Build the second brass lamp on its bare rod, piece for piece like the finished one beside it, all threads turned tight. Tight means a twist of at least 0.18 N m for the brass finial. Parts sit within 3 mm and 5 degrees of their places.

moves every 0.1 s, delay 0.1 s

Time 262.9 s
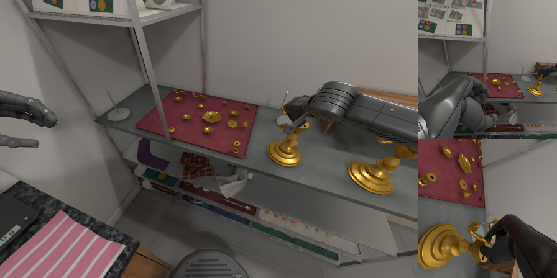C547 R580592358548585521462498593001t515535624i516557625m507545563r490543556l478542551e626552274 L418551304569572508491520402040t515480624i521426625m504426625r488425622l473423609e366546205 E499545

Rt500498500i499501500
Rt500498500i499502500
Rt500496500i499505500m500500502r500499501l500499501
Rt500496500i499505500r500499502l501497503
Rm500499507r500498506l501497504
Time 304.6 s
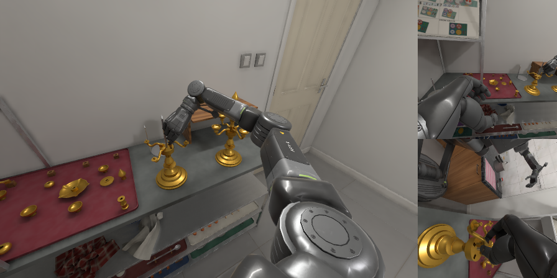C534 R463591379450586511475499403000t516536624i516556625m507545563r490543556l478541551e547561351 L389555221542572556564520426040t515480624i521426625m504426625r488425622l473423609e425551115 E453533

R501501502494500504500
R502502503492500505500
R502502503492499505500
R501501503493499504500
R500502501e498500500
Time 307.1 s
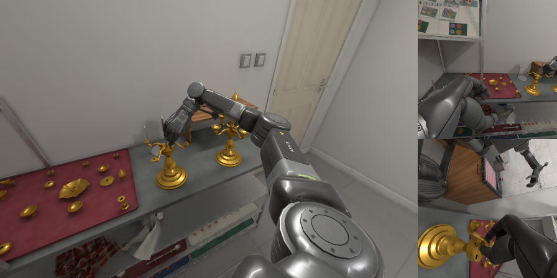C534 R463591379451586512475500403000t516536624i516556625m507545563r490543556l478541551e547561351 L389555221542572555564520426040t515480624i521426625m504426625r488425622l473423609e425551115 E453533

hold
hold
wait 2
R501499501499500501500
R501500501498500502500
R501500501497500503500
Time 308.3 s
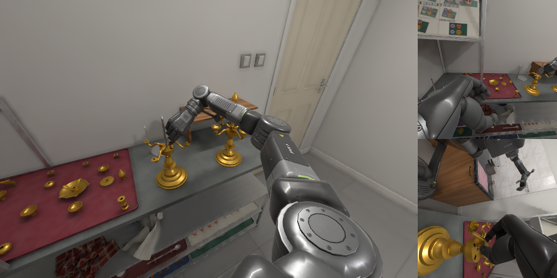C534 R464591380439579501478484404000t516536624i516556625m507545563r490543556l478541551e548565351 L389555221542572556564520426040t515480624i521426625m504426625r488425622l473423609e425551115 E453533

R501501501496500504500
R501500500497500502500
R500500500498500501500
Re500496501
hold
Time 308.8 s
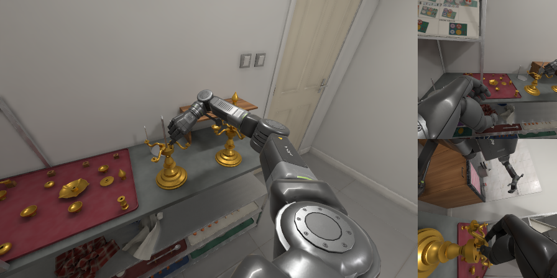C534 R464592380435576496479477405000t516536624i516556625m507545563r490543556l478541551e547566351 L389555221542572556564520426040t515480624i521426625m504426625r488425622l473423609e424551115 E453533

hold
hold
R500500500
R500501500
R501501501
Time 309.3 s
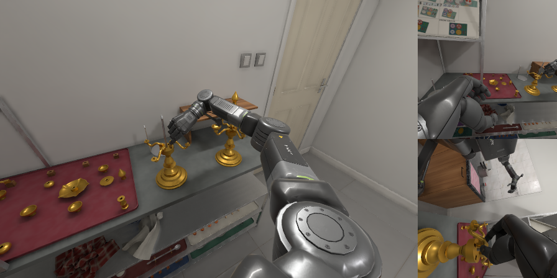C534 R464592380435576496479477405000t516536624i516556625m507545563r490543556l478541551e548565351 L389555221542572556564520426040t515480624i521426625m504426625r488425622l473423609e424551115 E453533

Rt506529487i506472486
R501500501
hold
R500501500
R500501500
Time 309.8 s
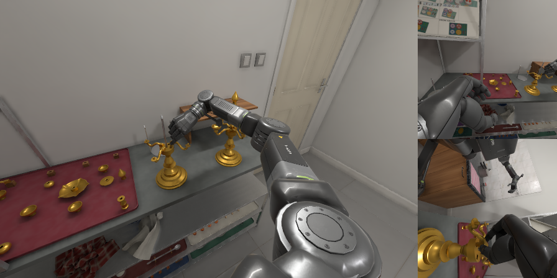C534 R465592381435576496479477405000t517536624i516557625m507545563r490543556l478541551e548565351 L389555221542572556564520426040t515480624i521426625m504426625r488425622l473423609e424551115 E453533

hold
hold
R500499500502496500500t503528487
R500498500504493501500
R499498500504494500500
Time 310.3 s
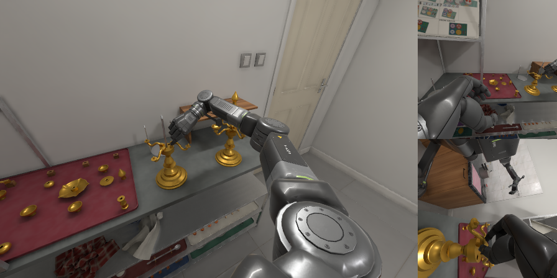C534 R465592381435575495484480403000t517536624i516557625m507545563r490543556l478541551e546565351 L389555221542572556564520426040t515480624i521426625m504426625r488425622l473423609e424551115 E453533

R499499501503497499500
R500499500501498499500
R501499501
R500499501500499500500
hold
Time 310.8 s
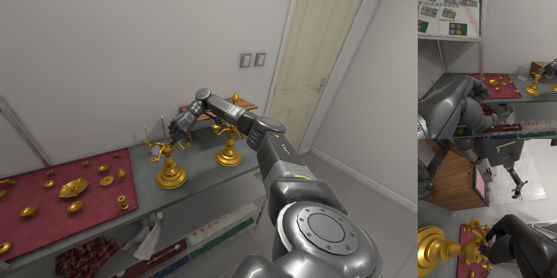C534 R465592381435576494487482402000t517536624i516557625m507545563r490543556l478541551e544565352 L389555221542572556564520426040t515480624i521426625m504426625r488425622l473423609e425551115 E453533

hold
hold
R500499500501502499500
R499499499502503498500t502528487i506471485
R499499499503503497500
R498499498504502497500
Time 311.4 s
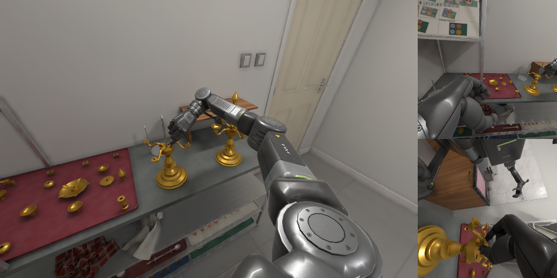C534 R464592381437577498485484402000t517536624i516557625m507545563r490543556l478541551e546564351 L389555221542572556564520426040t515480624i521426625m504426625r488425622l473423609e425551115 E453533

R498499499505501495500
R498499499505501494500
R497499498504501494500
R498500498504501495500
R498500498504500496500
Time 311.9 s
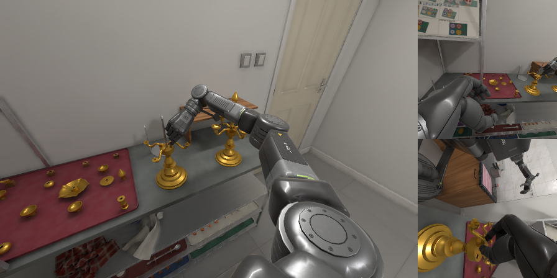C534 R464592380444583505482494402000t516536624i516557625m507545563r490543556l478541551e546562351 L389555221542572556564520426040t515480624i521426625m504426625r488425622l473423609e425551115 E453533

R499500499504500496500
R499500499503500496500
R499500498503500497500
R499501499503500497500
R499501499502500498500
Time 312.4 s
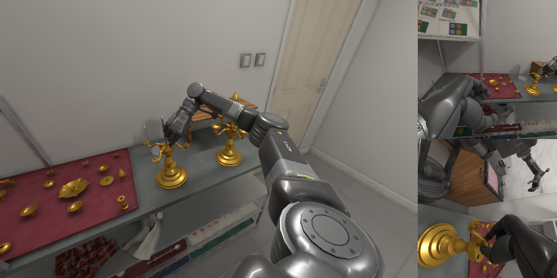C534 R463593380450586511481502402000t516536624i516557625m507545563r490543556l478541551e546561352 L389555221542572556564520426040t515480624i521426625m504426625r488425622l473423609e425551115 E453533

R499500499501500499500
hold
hold
R500501501
R500503501499500501500
